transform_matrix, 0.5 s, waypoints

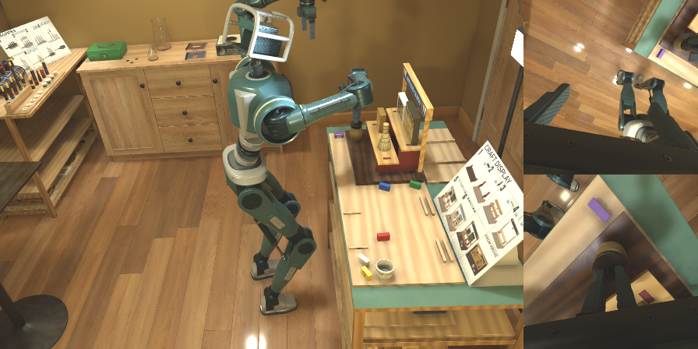R 462 47 950, 0 0 -100, 70 71 0, 14. L 332 334 1273, 0 0 -100, 0 -100 0, 110. Base. Camera -252 -1645 2014, 12 80 -59, 97 -21 -9
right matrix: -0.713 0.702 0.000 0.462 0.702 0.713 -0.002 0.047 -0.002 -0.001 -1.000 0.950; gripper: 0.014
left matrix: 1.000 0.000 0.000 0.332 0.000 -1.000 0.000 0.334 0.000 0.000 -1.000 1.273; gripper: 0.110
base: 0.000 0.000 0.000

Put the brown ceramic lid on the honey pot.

right matrix: -0.719 0.695 -0.003 0.462 0.695 0.719 0.006 0.047 0.006 0.003 -1.000 0.943; gripper: 0.008
left matrix: 1.000 0.000 0.001 0.332 0.000 -1.000 0.000 0.334 0.001 0.000 -1.000 1.273
